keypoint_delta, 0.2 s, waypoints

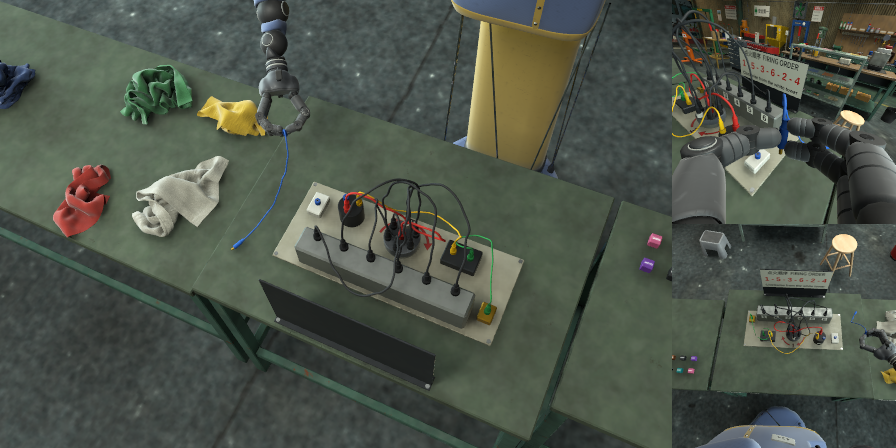R -285 1512 1092, 10 32 -94, -99 -7 -13, 4, tips 0 -15 159, 15 13 160, -15 11 160. Base. Camera 2623, -8 88 47, 100 9 0

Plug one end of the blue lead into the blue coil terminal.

R598563494502489498510492499t500507497i500494498m500494497 B500500500
